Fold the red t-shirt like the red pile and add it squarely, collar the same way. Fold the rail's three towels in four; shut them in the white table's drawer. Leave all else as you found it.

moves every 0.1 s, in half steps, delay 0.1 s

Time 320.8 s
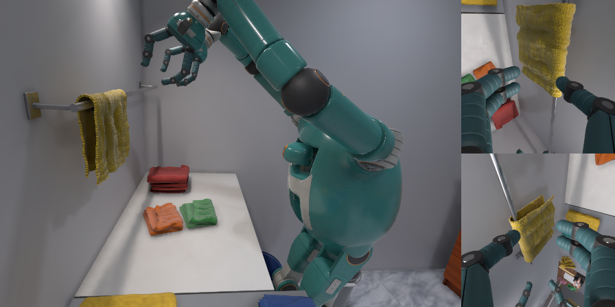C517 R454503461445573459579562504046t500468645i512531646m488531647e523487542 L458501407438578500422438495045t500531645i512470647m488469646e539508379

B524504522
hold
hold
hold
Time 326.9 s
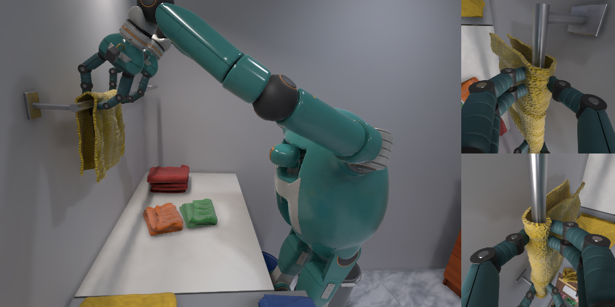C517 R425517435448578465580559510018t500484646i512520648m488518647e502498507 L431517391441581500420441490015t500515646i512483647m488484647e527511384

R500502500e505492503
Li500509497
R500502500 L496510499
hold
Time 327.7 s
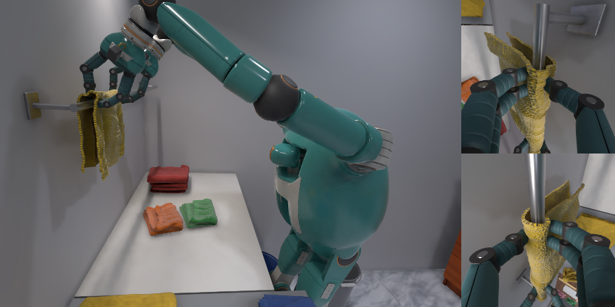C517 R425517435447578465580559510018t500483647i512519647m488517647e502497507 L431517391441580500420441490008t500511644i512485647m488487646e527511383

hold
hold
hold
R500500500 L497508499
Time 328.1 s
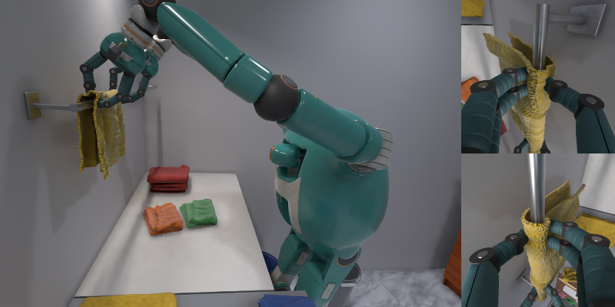C517 R425517435447578465580559510018t500483647i512519647m488517647e502497507 L431517391441580500420441490008t500511644i512485647m488487646e527511383

R503498501 L497506499
R504496501 L499504498
R504494501 L500502500
R506492500 L502500499
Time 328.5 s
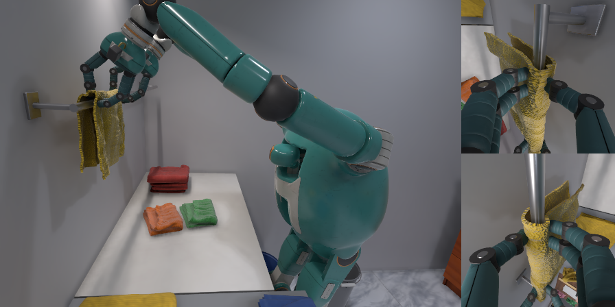C517 R425517435448578465580559510018t500483647i512519647m488516647e502497508 L431516391441581500420441490007t500511644i512486647m488488646e528511383

R506490500 L502498499
R506492500 L502496499
R501500502t500508497 L503498501
R500500500 L501498502i500506498
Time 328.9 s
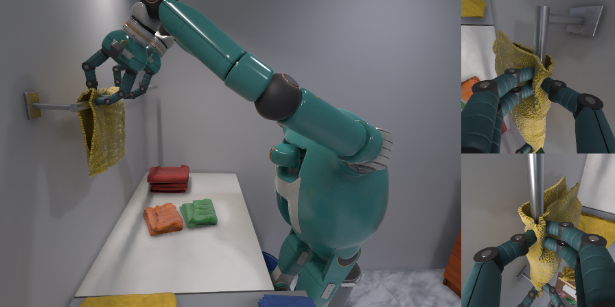C517 R427515435448578465580559510004t500492643i512513646m488513646e503496508 L432515391441581500420441490003t500509644i512488646m488490645e528510383

R503498501 L502498499
R503496501 L504496501
R503494501i500496499 L504496501t500495498
R504494499 L503494501
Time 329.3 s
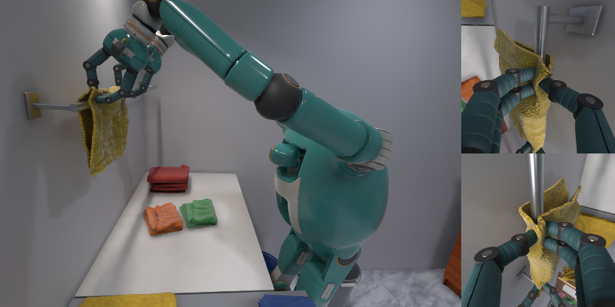C517 R427515435448578466580559510003t500493643i512513646m488513646e503495508 L433515391441581500420441490003t500509644i512489646m488490645e528510382

R504496501 L503494501
R503496501m500495498 L504496501
R503496501 L504496499
R504496499 L504496499
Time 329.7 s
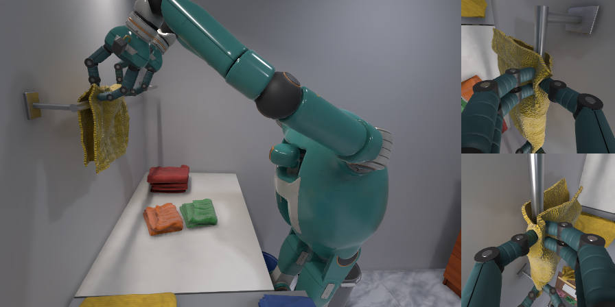C517 R428513435448578466580559510003t500493643i512512646m488513646e504495508 L434513392441581500420441490002t500509644i512489646m488490645e529509382

R504496499 L504496501
R503494501 L504496501
R504494501 L503496501
R504496501 L503496501
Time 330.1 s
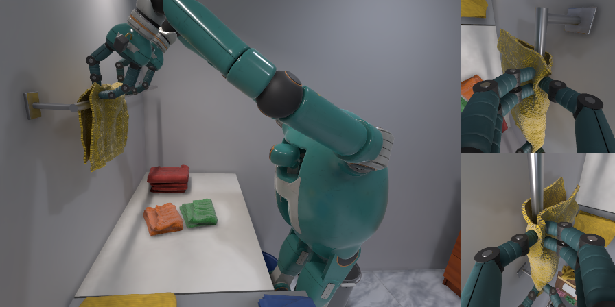C517 R429512435448578466580558510003t500493643i512512646m488513646e504494508 L435512392441581500420441490002t500509644i512489646m488490645e529509382

R504496501 L503496501
R503496501 L504496499
R502496499 L504496499
R502498499
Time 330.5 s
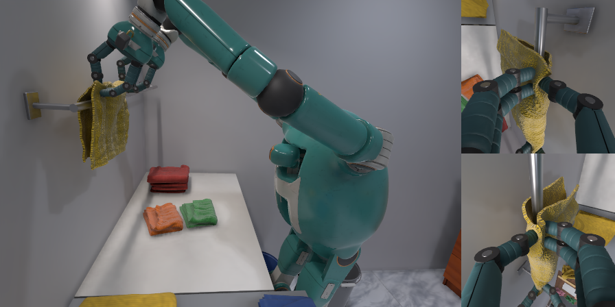C517 R430511436448578465580559510003t500493643i512512646m488513646e505493509 L435511392441581500420441490002t500509644i512489646m488490645e529508382

hold
hold
hold
hold
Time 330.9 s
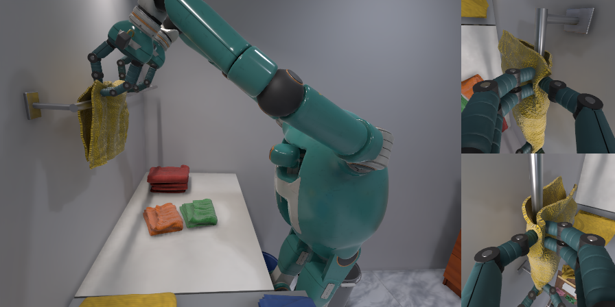C517 R430511435448578465580559510003t500493643i512512646m488513646e505493509 L435511392441581500420441490002t500509644i512489646m488490645e529508382

hold
hold
hold
hold
R511486501499500504500t500506498i500494498m500493498 L511486503500500506500t500493497i500507497m500505498
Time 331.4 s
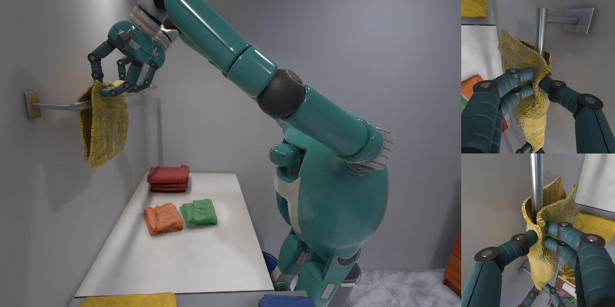C517 R430511435448578465580559510003t500493643i512512646m488513646e505493509 L435511392441581500420441490002t500509644i512489646m488490645e529508382

R524470503498500507500t500513494i500489496m500488495 L525470504500500513500t500486494i500512495m500511496
R535458505499500509500t500517491i500485494m500484493 L537460505501502515500t500482491i500516493m500514494
R540456508499500509500t500517491m500483493 L542458505501502516500t500482490m500514493
R546454510497500509500e524466541 L545456508501502516500t500482490i500516493m500515493
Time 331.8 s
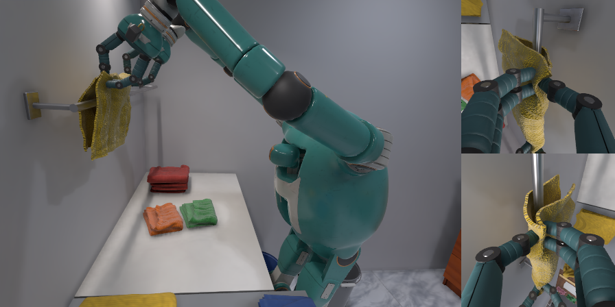C517 R434505436444575465578562510000t500494643i512511645m488512646e506490513 L440505393435576500424435491000t500508644i512490645m488491645e533509375

R550454511497500511500t500517491e528462539 L550454511499502517500
R556454515499500511500i500485494e530464541 L555454513499504515500
R558458517499500509500e528466541 L556458515500504513500m500514494
R556462517499502509500i500485493 L552462517501504510500e517496482
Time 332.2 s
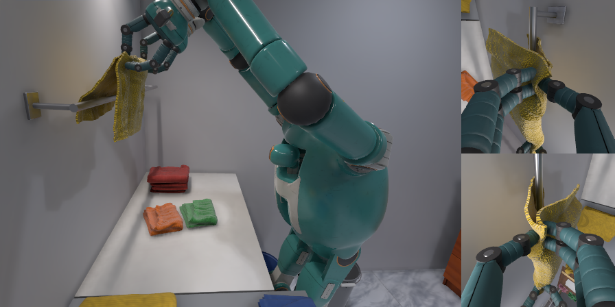C517 R445495439438570464572569509000t500494643i512511646m488512646e512482522 L451495395426567501433426492000t500508644i512490645m488492645e538509366

R552470518499504509500 L546470518500504506500
R542482518500504506500 L537484515499504503500
R536480513499502504500t500518490 L530478515501504504500
R521490508501502502500 L520488508
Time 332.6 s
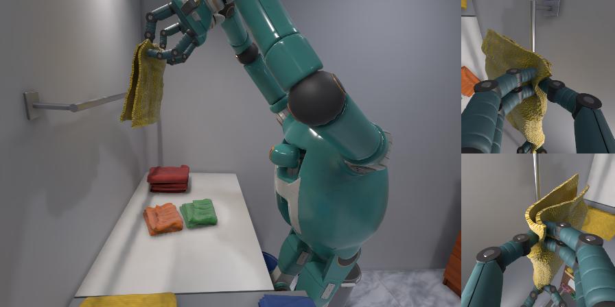C517 R456488443433565464568573506000t500494643i512511645m488512646e518477530 L461488399422562503438422494000t500508644i512490645m488492645e542508363

hold
hold
hold
R500500500 L498500501
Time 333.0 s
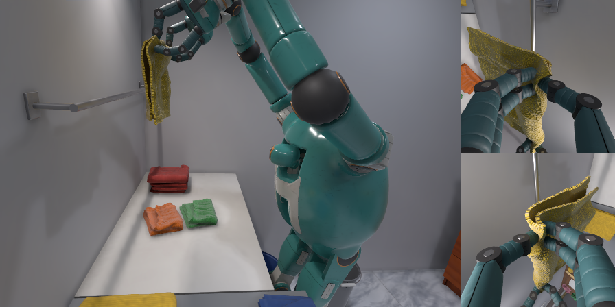C517 R459487444432564465567574506000t500494643i512511645m488512646e519476531 L463487400421562504438422494000t500508644i512491645m488492645e543508362

hold
R502498499
R502498499
hold
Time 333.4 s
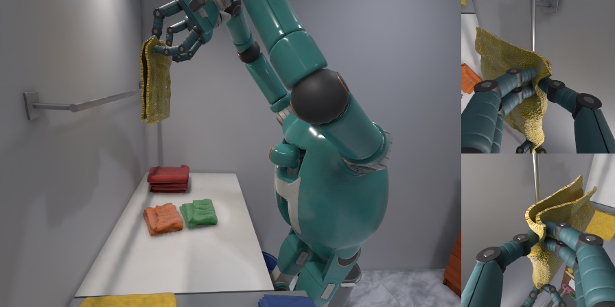C517 R459487444432564465567574506000t500494643i512511645m488512646e519476531 L463487400421562504438422494000t500508644i512491645m488492645e543508362

hold
hold
hold
hold
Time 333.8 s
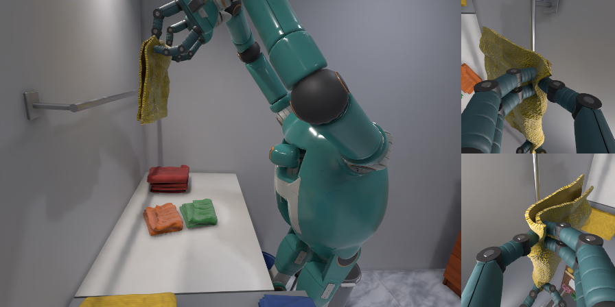C517 R459486444432565465567574506000t500494643i512511645m488512646e519476531 L463487400421562504438422494000t500508644i512491645m488492645e543508362

hold
B496503498
B489509496
B482516493
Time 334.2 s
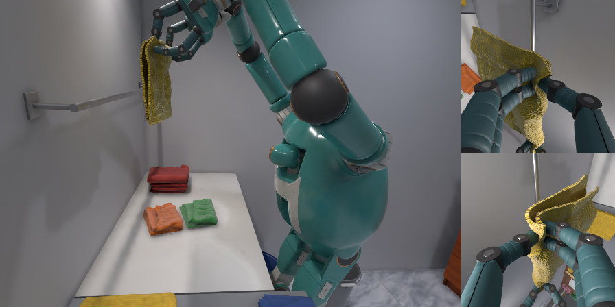C517 R459487444432565465567574506000t500494643i512511645m488512646e520476531 L463487400422562504438422494000t500508644i512491645m488492645e543508362

B476523490
B471528487
B467531485
B465533485
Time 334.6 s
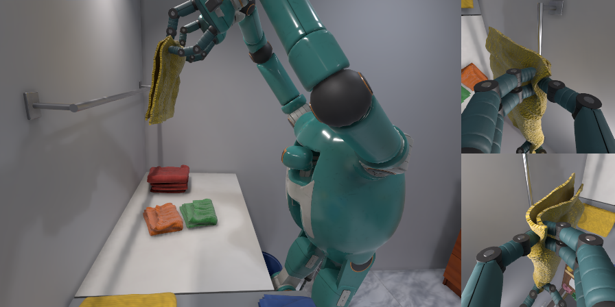C517 R471486441431564467567574504000t500494643i512511645m488512646e534475526 L473487397422562507438422496000t500508644i512491645m488492645e552508357

B464534484
B464534484
B466532485
B469528487
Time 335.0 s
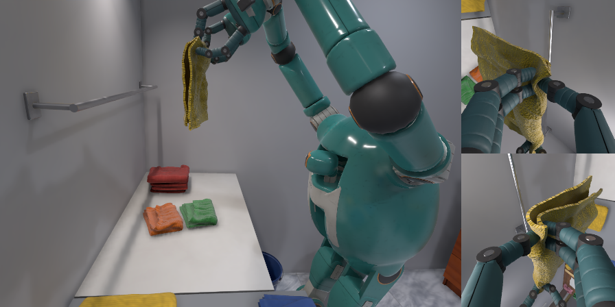C517 R489486436429564471567574501000t500494643i512511645m488512646e555476518 L489487392422562511438422499000t500508644i512491645m488492645e565508348

B474524489
B479519491
B486513494
B493507497
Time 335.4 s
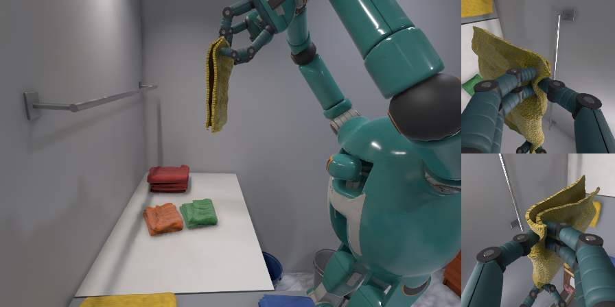C517 R502486431428564473567574498000t500494643i512511645m488512646e571476511 L501487388422562513438422501000t500508644i512491645m488492645e575508341

hold
hold
hold
hold
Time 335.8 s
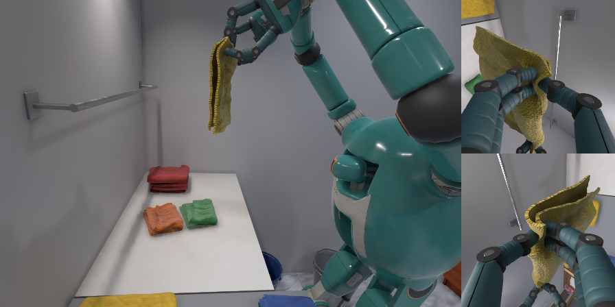C517 R504487431428565474567574498000t500494643i512510645m488512646e574476510 L502487387423562514438422502000t500508644i512491645m488492645e577508340

hold
hold
hold
hold
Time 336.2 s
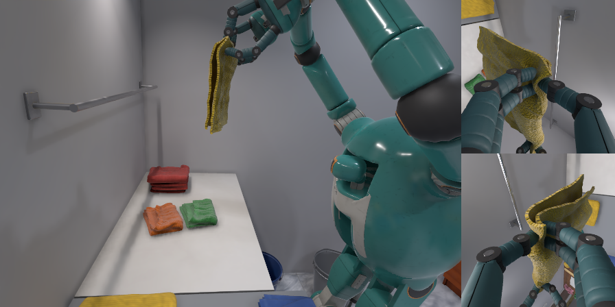C517 R504486431428564474567574498000t500494643i512511645m488512646e574476510 L502487387422562514438422502000t500508644i512491645m488492645e577508340

hold
hold
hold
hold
